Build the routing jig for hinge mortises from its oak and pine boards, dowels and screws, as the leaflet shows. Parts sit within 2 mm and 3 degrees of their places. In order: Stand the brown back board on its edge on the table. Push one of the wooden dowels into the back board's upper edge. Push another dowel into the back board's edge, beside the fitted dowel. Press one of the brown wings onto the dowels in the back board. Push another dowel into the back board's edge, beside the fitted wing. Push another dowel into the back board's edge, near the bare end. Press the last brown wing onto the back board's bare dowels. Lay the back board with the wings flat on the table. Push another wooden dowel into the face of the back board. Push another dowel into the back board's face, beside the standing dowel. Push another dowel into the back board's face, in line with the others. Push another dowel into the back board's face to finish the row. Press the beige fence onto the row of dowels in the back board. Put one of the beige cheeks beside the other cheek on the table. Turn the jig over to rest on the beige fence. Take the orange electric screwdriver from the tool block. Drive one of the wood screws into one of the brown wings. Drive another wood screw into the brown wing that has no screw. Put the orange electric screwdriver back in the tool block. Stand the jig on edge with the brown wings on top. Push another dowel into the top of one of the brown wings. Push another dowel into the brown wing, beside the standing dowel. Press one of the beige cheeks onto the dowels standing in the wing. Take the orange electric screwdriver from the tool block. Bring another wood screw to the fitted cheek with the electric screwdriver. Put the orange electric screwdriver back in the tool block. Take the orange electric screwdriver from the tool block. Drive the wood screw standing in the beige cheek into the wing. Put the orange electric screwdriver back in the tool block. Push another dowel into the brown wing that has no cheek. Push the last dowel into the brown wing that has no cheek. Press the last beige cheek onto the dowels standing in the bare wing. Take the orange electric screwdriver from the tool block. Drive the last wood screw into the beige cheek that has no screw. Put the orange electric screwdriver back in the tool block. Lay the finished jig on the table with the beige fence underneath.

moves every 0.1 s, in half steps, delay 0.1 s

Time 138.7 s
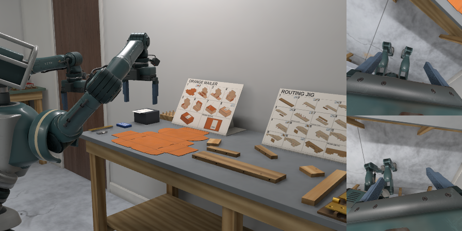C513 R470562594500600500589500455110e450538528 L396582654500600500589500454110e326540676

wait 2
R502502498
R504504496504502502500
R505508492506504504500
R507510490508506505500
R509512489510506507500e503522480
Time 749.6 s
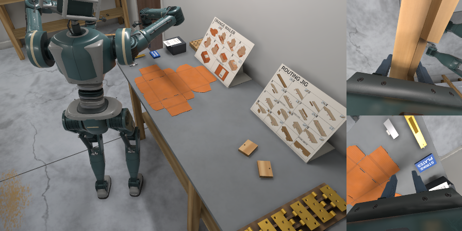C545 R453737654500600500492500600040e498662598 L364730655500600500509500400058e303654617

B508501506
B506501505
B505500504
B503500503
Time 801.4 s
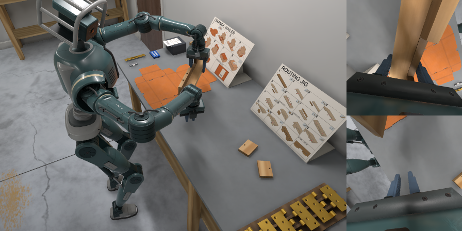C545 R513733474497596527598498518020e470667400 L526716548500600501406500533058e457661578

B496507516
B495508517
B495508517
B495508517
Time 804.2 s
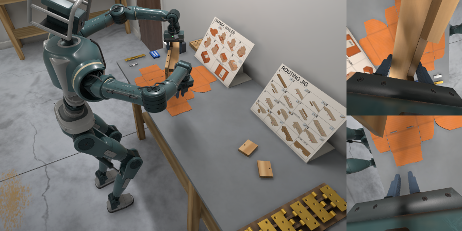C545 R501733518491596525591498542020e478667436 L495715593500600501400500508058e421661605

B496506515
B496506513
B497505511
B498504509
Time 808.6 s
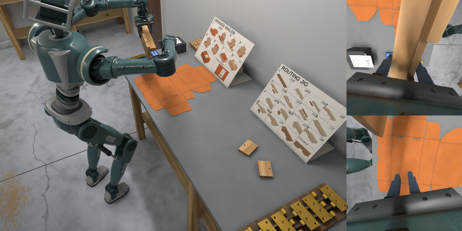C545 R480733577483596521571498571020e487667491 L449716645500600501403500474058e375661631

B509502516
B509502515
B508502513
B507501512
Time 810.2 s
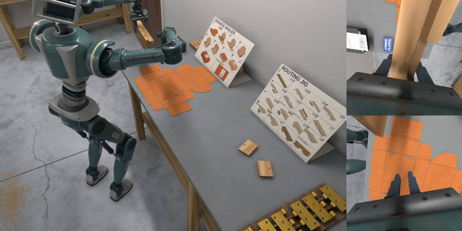C545 R479733597480596519563498578020e494667514 L440715662500600500407500464058e368661640

B509502516
B509502517
L498496500 B509502517
B509502517
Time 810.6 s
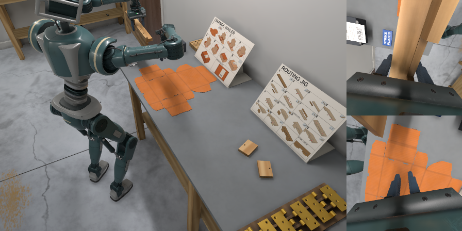C545 R477733607479596518559498581020e496667524 L435716670500600500409500459058e364661644

B510502517
B509502517
B509502515
B508502514
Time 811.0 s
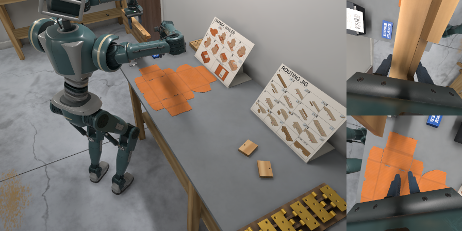C545 R475733617479596517555498584020e498667534 L430716677500600500411500455058e360661648

B507502512
B505501510
B504501508
B503501505
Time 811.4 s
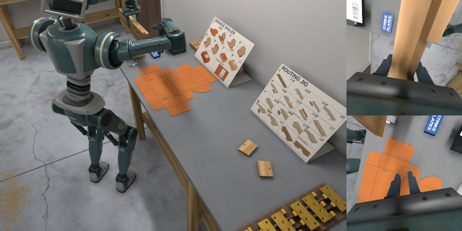C545 R473733624478596516552498586020e499667542 L426716682500600500413500451058e357661651

B502500503
hold
B501500503
B503501505
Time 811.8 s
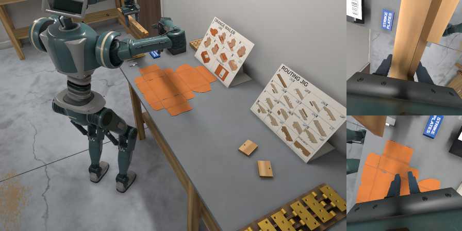C545 R472733626478596516551498586020e500667545 L425716684500600500413500450058e357661651

B504501508
B506502510
B507502512
B508502514
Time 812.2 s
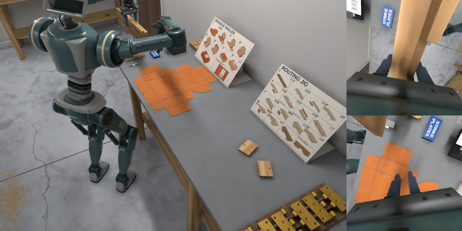C545 R471733629478596515549498587020e500667549 L422715686500600500414500449058e355661653

B508502516
B509502516
B510502517
B510502517
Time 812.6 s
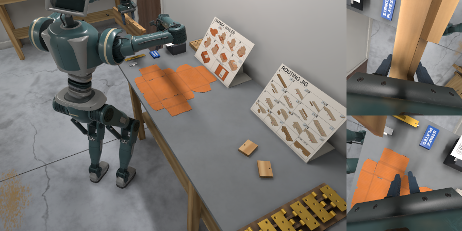C545 R468733637477596514545498589020e501667558 L417715692500600500417500445058e351661656

B509502517
B509502517
B509502516
B508502514
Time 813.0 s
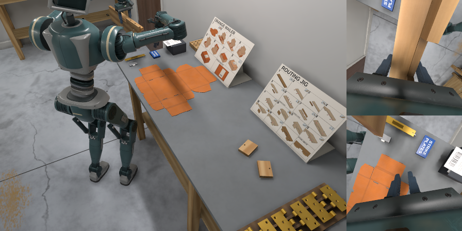C545 R464733646476596513541498591020e501667569 L410715699500600500419500441058e346661659

B507502512
B505501510
B504501508
B503501506
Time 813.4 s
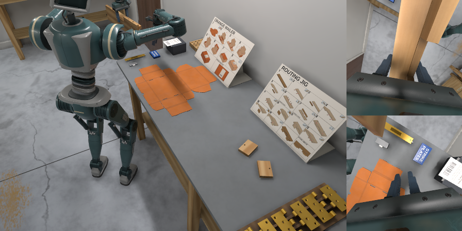C545 R461733653476596512537498593020e501667577 L405715703500600500422500438058e343661661

hold
B501500501
B501500502
B503500505
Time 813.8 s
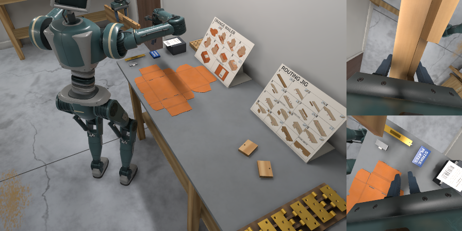C545 R460733655476596512536498593020e501667580 L404716705500600500422500437058e342661662

B504501508
B506501511
B507502513
B508502514
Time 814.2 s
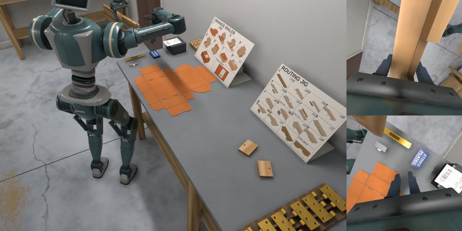C545 R458733659475596511534498594020e500667584 L401715707500600500424500435058e340661663

B509502515
B509502516
B509502517
B509502517
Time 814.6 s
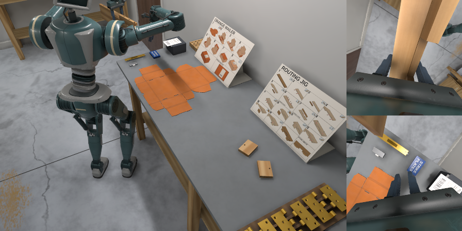C545 R454733666475596510530498595020e499667594 L395715712500600500427500432058e336661665

B510502517
B510502517
B509502516
B508502515
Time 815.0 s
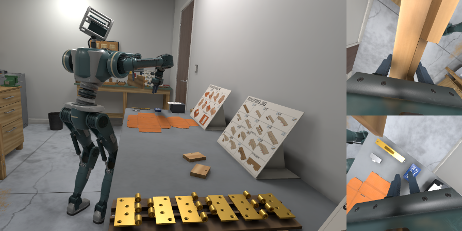C512 R462561734478596516553498585020e487495653 L416543793500600500412500453058e346488763

B507502513
B506502510
B504501508
B503501506
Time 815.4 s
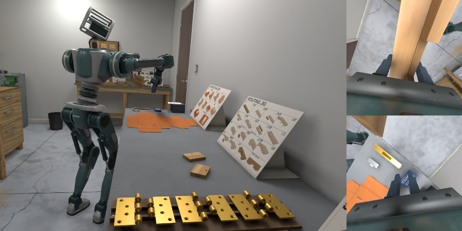C512 R459561742478596515549498587020e488495662 L410543799500600500414500449058e343488766

hold
B502500502
B503500505
B504501507
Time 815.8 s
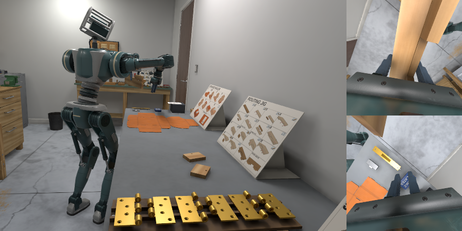C512 R458561744477596515548498588020e488495664 L409543801500600500415500448058e342488767

hold
hold
hold
hold
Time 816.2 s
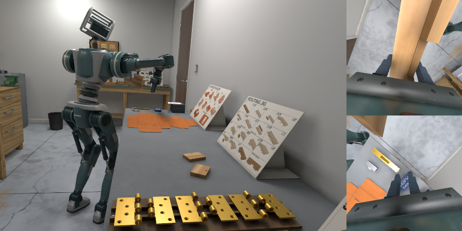C512 R457561747477596515547498588020e489495667 L407543803500600500415500447058e341488767

hold
hold
hold
L499500498500500500500
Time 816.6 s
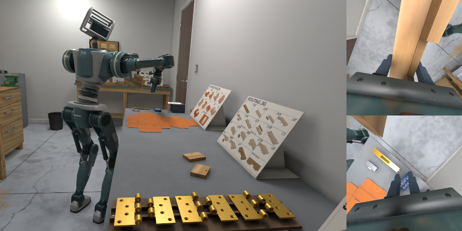C512 R457561747477596515547498588020e489495667 L407543803500600500415500447058e341488767

L500500500
R502500499502496499500
R512500497504486495500
R522502494507474491500
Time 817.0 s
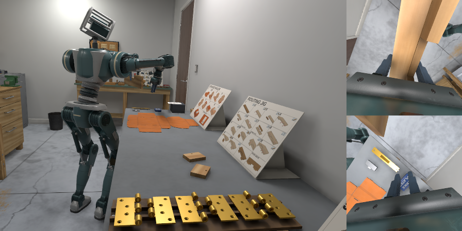C512 R458561747477596515545497589020e489495667 L407543803500600501415500447058e341488767

R534504491509462488500
R546506491510450482500
R555508491512436477500
R563508488513424474500
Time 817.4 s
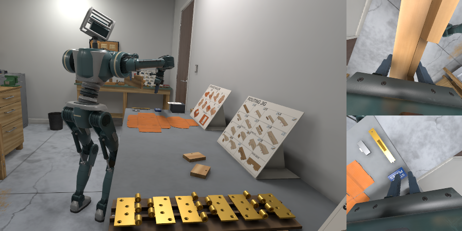C512 R466562745483597516514487598020e489496664 L407543803500600501415500447058e341488767

R570508484512416472500
R574508484511412471500e501506474
R575508486510410469500e500504477
R577508485507410468500e500506477
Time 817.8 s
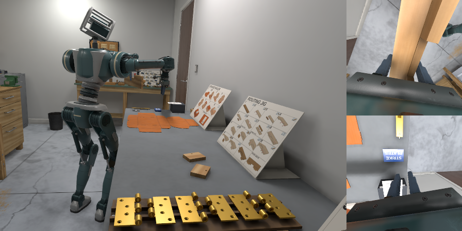C512 R481564742493598517452482586020e489498659 L407543803500600501415500447058e341488767

R577508485504410467500e499504479
R577510485501410467500e500506484
R575508486497410467500
R574508484494410466500
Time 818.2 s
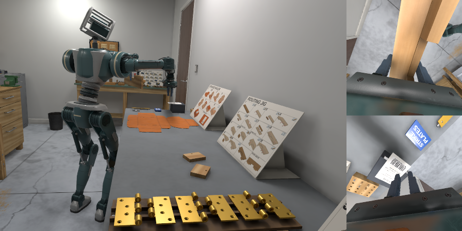C512 R497566740504598519408497538020e489499655 L407543803500600501415500447058e341488767

R576508483493410465500
R577508485491410466500
R577508485487410466500
R575508486484412465500
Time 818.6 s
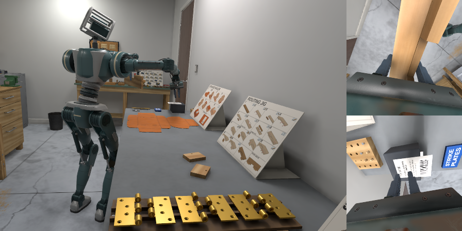C512 R514568737516597521406521474020e489501653 L407543803500600501415500447058e341488767

R574506484481412465500
R574506484480414466500e499500498
R575506486477414465500e499496503
R575508486474414464500e501498509
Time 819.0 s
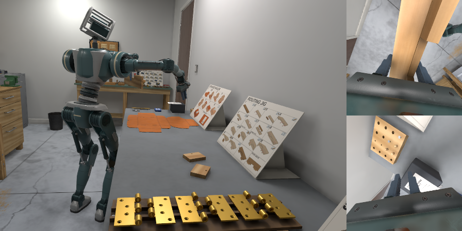C512 R530569734527594522448533421020e489502653 L407543803500600501415500447058e341488767

R574510484471416463500e501500509
R568514485472420465500e502508508
R556522488472428468500e501514506
R541532490474438471500
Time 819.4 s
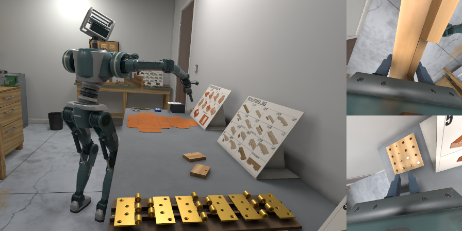C512 R545572731537590523509521403020e490502654 L407543803500600501415500447058e341488767

R526534496477450476500
R513532499483462482500
R504530500488474488500
R501526497494486494500
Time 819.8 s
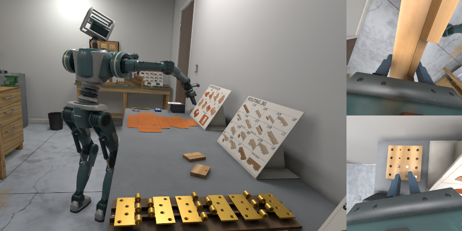C512 R550579730543587524544503410020e490505657 L407543803500600501415500447058e341488767

R499516498496494498500
hold
hold
hold
